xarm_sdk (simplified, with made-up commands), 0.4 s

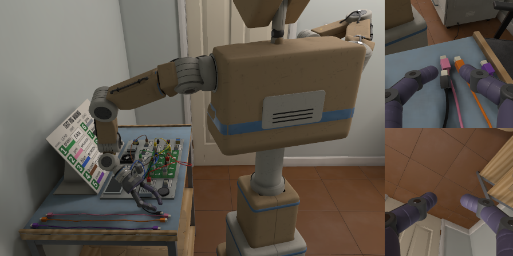R 322 -254 231, 17 4 -98, -26 97 0, 26, tips 0 -21 146, 0 21 147. L 15 424 48, -54 -64 -55, -81 56 14, 23, tips 0 20 146, 0 -20 147. Base. Camera -842 430 772, 88 -16 -45, -20 -98 -5
right.set_servo_cartesian([321.6, -253.6, 231.2, -179.7, 10.1, -165.0])
right.set_gripper_position(173)
right.move_thumb(0.0, -21.4, 146.2)
right.move_index(0.0, 20.9, 146.5)
left.set_servo_cartesian([15.4, 423.9, 47.5, 165.7, -55.4, -112.7])
left.set_gripper_position(155)
left.move_thumb(0.0, 19.9, 146.0)
left.move_index(0.0, -19.8, 146.6)
base.move(0.0, 0.0, 0.0)

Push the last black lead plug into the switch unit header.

right.set_servo_cartesian([321.4, -253.6, 231.3, -179.7, 10.1, -165.0])
right.set_gripper_position(174)
right.move_thumb(0.0, -22.0, 146.2)
right.move_index(0.0, 21.8, 146.6)
left.set_servo_cartesian([15.4, 423.6, 24.5, 168.8, -55.4, -115.3])
left.set_gripper_position(86)
left.move_thumb(0.0, 18.1, 146.0)
left.move_index(0.0, -17.6, 146.2)
